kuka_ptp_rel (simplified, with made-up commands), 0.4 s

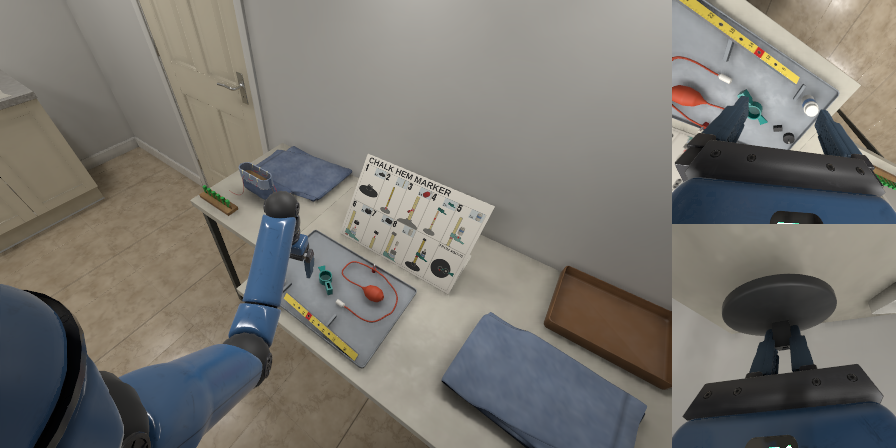R joints 50 7 91 -37 -73 57, 300 -675 900, -18 -67 -72, 97 -24 -1, 20. L joints 10 24 88 0 -112 -10, 565 295 957, 0 0 -100, 0 100 0, 94. Torso joints 745. Base. Camera 108 20 1671, 66 21 -72, 30 -95 0

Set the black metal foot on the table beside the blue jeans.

R: PTP_REL {A1 -10.62, A2 -9.27, A3 12.35, A4 4.35, A5 -0.06, A6 -7.49}
R: GRIP(0.0)
L: PTP_REL {A1 -0.08, A2 -0.12, A3 0.29, A4 -0.04, A5 -0.13, A6 0.07}
SET_base({forward -0.1, left 0.6, turn_left 0.08})
